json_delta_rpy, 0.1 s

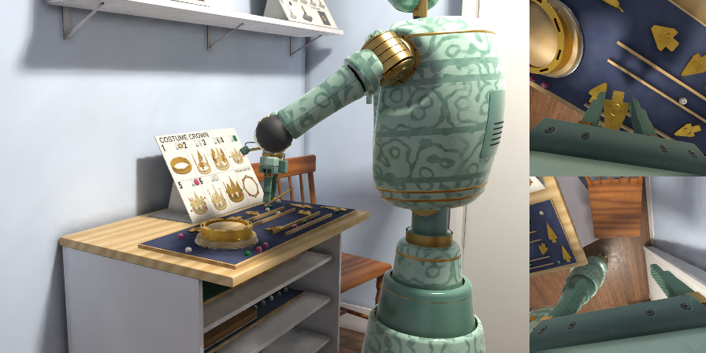R 351 -448 370, 0 0 -100, 0 -100 0, 110. L 428 159 100, 1 14 -99, 30 -95 -13, 43. Base. Camera -443 1532 438, 54 -83 -17, -84 -54 0

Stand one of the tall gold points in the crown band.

{"left": {"position": {"x": -0.3, "y": 8.8, "z": 3.0}, "rotation": {"roll": -0.1, "pitch": 1.1, "yaw": -8.8}, "grip": 0.30}}
